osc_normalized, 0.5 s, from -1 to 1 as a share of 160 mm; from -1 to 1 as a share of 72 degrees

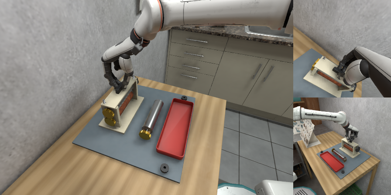R 704 -349 166, 0 0 -100, 97 -25 0, 8, tips 22 52 176, 34 81 177, 10 81 178, -14 57 86, -30 57 78. Base. Camera 551 127 532, 7 -74 -67, -99 -10 0

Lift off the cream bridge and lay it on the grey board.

[-0.009, 0.064, 0.364, -0.001, -0.001, 0.067, 1.00, 0.000, 0.000, 0.000, 0.000, 0.000, 0.000, 0.000, 0.000, 0.000, -0.006, 0.006, -0.030, -0.009, 0.011, -0.030, 0.000, 0.000, 0.000]
